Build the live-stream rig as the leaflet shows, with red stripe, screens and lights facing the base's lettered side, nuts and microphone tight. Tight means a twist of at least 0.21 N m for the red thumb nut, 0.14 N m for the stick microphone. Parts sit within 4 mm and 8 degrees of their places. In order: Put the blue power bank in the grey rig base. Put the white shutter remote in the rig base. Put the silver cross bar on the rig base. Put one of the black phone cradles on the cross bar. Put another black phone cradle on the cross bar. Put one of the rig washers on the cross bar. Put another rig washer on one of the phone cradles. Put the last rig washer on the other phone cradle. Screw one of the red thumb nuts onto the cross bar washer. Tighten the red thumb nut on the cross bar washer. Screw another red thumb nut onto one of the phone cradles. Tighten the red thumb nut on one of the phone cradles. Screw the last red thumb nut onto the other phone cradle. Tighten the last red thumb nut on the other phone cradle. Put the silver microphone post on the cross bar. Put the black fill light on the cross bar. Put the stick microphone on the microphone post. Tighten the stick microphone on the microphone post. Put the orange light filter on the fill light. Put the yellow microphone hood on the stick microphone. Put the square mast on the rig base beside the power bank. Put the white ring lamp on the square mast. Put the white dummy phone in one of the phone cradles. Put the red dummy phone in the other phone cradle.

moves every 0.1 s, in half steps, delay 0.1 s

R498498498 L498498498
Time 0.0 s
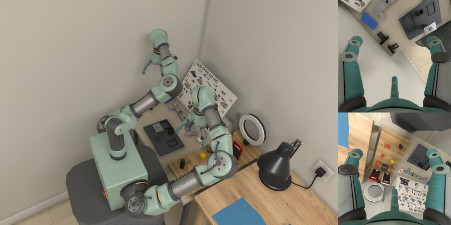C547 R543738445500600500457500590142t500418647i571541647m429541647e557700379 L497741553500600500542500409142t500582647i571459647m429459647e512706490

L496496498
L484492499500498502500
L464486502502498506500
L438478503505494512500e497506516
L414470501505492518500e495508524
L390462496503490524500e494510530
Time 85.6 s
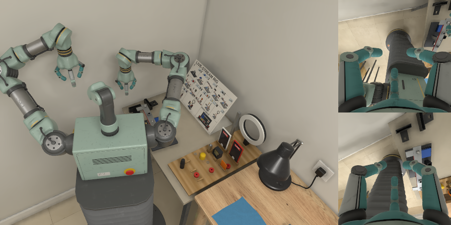C547 R453758536497600508594506466042t500471647i525515646m475514647e524694515 L398708494500600499561500579059t500538639i532481639m468481639e341678466

R507532516504450498500
R509532516502450498500
R509532518502452498500
R509530518504452496500
R507530518504452496500
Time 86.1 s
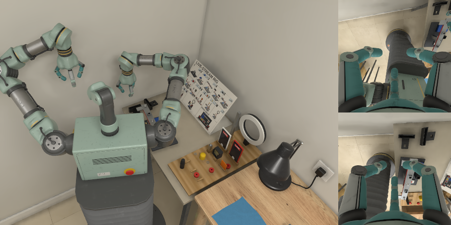C547 R455765540496600509600503501042t500471647i525515646m475514647e524697516 L398708494500600499561500579059t500538639i532481639m468481639e341678466

R507532516504452496500
R507532516504452496500
R507530516504452496500
R507530518504452496500
R507532518504452496500
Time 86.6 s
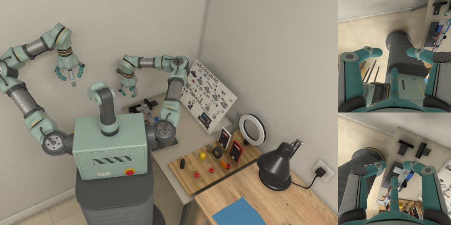C547 R456773544496599510593500536042t500471647i525515646m475514647e524700517 L398708494500600499561500579059t500538639i532481639m468481639e341678466

R507532518504450496500
R507532516504450496500
R507530518504452496500
R507530516504452496500
R507532518506452496500
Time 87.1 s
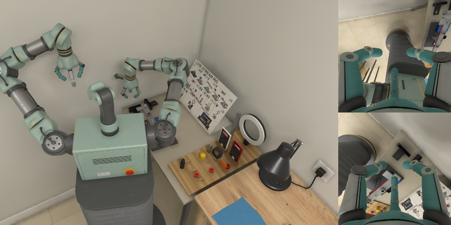C547 R457780549496599511574496567042t500471647i525515646m475514647e524704517 L398708494500600499561500579059t500538639i532481639m468481639e341678466

R509532516506452496500
R507530518506452496500
R507530518506452494500
R507532518504452494500
R507532518504452494500
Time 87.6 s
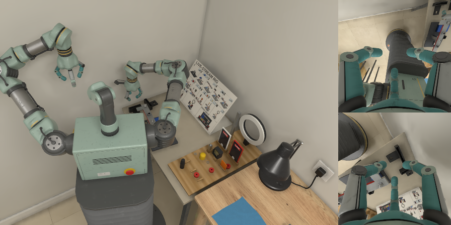C547 R458787553495599513546491589042t500471647i525515646m475514647e524707518 L398708494500600499561500579059t500538639i532481639m468481639e341678466

R507532516504452496500
R507530516506452496500
R507530516506452496500
R507530518506450494500
R507532518506450494500
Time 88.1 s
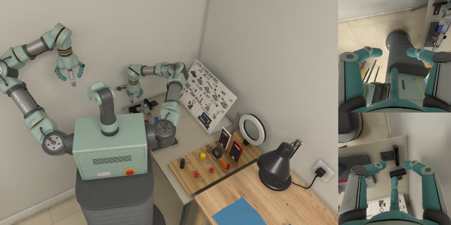C547 R460794557494599514511487598042t500471647i525515646m475514647e523711519 L398708494500600499561500579059t500538639i532481639m468481639e341678466

R507532516506452494500
R507532516504452496500
R507532516504452496500
R509536518504452494500
R509544516506456494500
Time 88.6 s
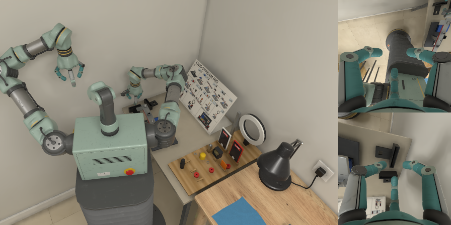C547 R461802561493599515475484596042t500471647i525515646m475514647e522715520 L398708494500600499561500579059t500538639i532481639m468481639e341678466

R507550514506462496500
R504552508504474498500
R502546502
R502530498
hold
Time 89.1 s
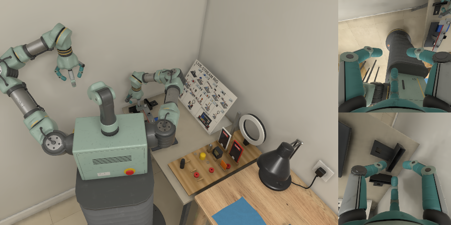C547 R462812564492598516455483587042t500471647i525515646m475514647e520722520 L398708494500600499561500579059t500538639i532481639m468481639e341678466

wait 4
R502496496
R502494496
hold
hold
hold
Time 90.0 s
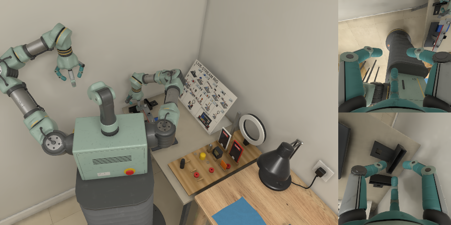C547 R462813563492598516455482587042t500471647i525515646m475514647e520723520 L398708494500600499561500579059t500538639i532481639m468481639e341678466

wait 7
R492506504500498500500
R487516511
R485530511
R492536506500498500500
R498538502
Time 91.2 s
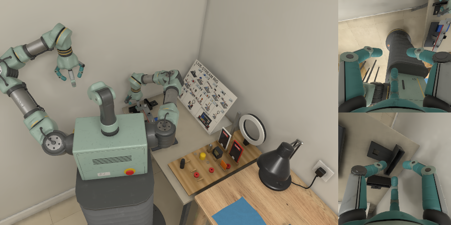C547 R460816565492598515454483587042t500471647i525515646m475514647e517726521 L398708494500600499561500579059t500538639i532481639m468481639e341678466

R500534498
R502522498
R502510496
hold
hold
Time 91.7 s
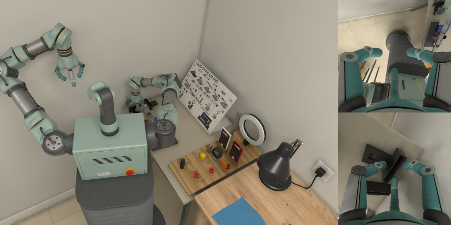C547 R460822565492599515454483587042t500471647i525515646m475514647e516730520 L398708494500600499561500579059t500538639i532481639m468481639e341678466

hold
Rt500505500i496497500m504498500
hold
Rt500505500m504498500
Rt500505500i496498500m504498500
Rt500505500i496498500m504498500
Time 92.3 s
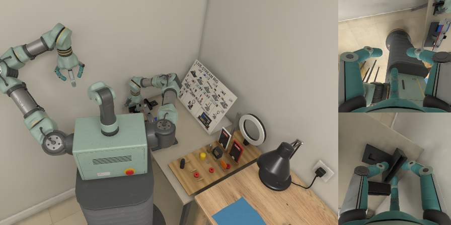C547 R460822565492598515454483587032t500476647i521512646m479512647e516730520 L398708494500600499561500579059t500538639i532481639m468481639e341678466

Rt500505500i496498500m504497500
Rt500500499i496497500m504497500
Rt500499500i495497500m505497500
Ri495497500m505497500
Rt500501500i495496500m505496500
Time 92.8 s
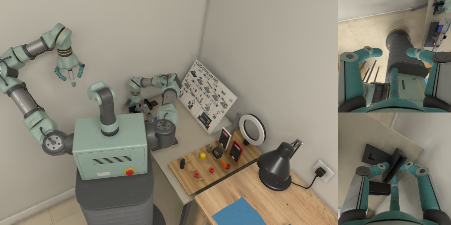C547 R460822565492598515454483587024t500478647i516510647m484510647e516730520 L398708494500600499561500579059t500538639i532481639m468481639e341678466

Ri495496499m506496499
Ri494496499m506496499
Ri494496499m507496499
Ri494496499m506496499
Ri494495499m506495499
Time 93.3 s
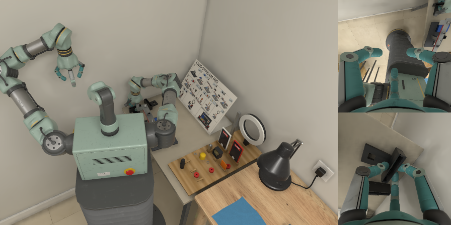C547 R460822565492598515454483587017t500477647i511508648m489508648e516730520 L398708494500600499561500579059t500538639i532481639m468481639e341678466

Ri493495498m507495498
Rt500504498i496496497m504496497
Rt500509497i492494494m509493494
Rt500513495i487491491m513491491
Rt500515494i486490490m514490490
hold
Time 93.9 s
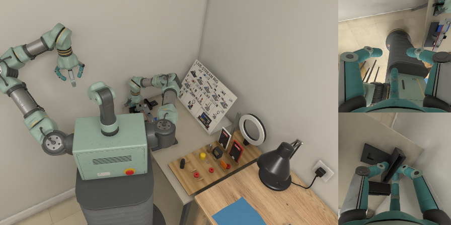C547 R460822565492599515454483587011t500477647i507506647m494506647e516730520 L398708494500600499561500579059t500538639i532481639m468481639e341678466

hold
R502470498
R502438498
R502400500
R500376498
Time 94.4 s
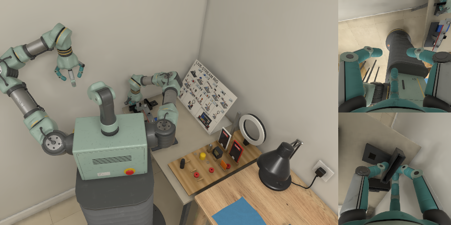C547 R460817565492598515454483587010t500477647i506505646m494506646e516728521 L398708494500600499561500579059t500538639i532481639m468481639e341678466

R500362496
R500356496
R502356496
R500360498500502500500
R502384494498512504500
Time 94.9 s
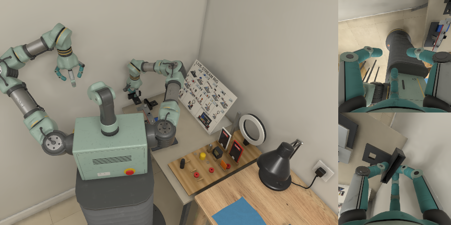C547 R460788565492598516454482587010t500477647i506505646m494506646e520709519 L398708494500600499561500579059t500538639i532481639m468481639e341678466

R504416492498526508500
R505450490499538510500
R505472490499544512500 L502498498
R503484488499546514500
R503488488501546514500
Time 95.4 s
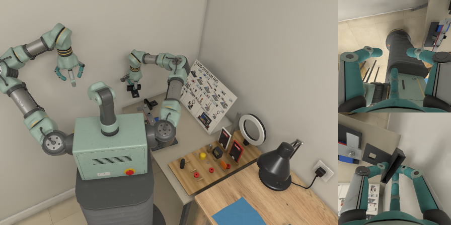C547 R460774564489598517475481595010t500477647i506505646m494506646e524700517 L398708494500600499561500579059t500538639i532481639m468481639e341678466

R503490488501546514500
R503490488501546514500
R505490488499548514500
R503490488499548514500
R503490488499546514500i488491492
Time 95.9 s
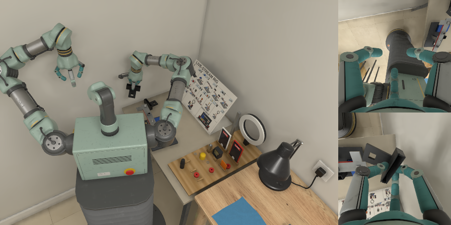C547 R461772562486597521511480597010t500477647i506505646m494506646e529700515 L398708494500600499561500579059t500538639i532481639m468481639e340678466

R503490488499546514500
R503490488497546514500
R503490488497546514500
R503492488497546514500
R503492488497546514500
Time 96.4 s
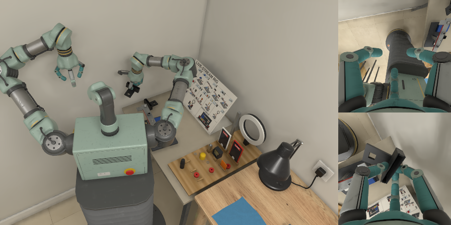C547 R461771560484595525545484588010t500477647i506505646m494506646e532700514 L398708494500600499561500579059t500538639i532481639m468481639e340678466

R503490488495546516500
R503490488495546516500
R503490488495546516500
R503490488495546514500
R503490488495546516500
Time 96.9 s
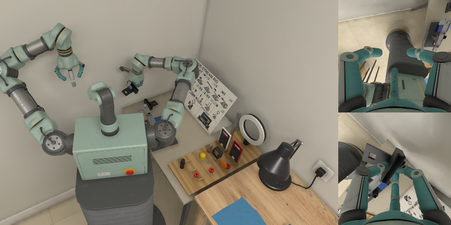C547 R461769558482594528573494568010t500477647i506505646m494506646e536701514 L398708494500600499561500579059t500538639i532481639m468481639e340678466

R503490488493546516500
R503490488493546516500
R503490488493546516500
R503492488493546516500
R503492488493546516500
